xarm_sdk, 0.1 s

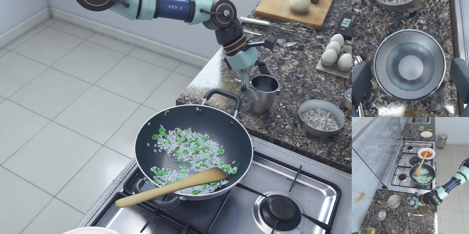R 405 233 982, 64 -1 -77, -1 -100 1, 96. Camera 575 -523 1623, -35 61 -71, 87 50 0
arm.set_servo_cartesian([405.4, 232.8, 982.0, 179.6, -39.4, 0.0])
arm.set_gripper_position(850)

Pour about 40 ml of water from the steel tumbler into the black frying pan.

arm.set_servo_cartesian([412.1, 233.2, 965.3, 179.7, -43.6, 0.2])
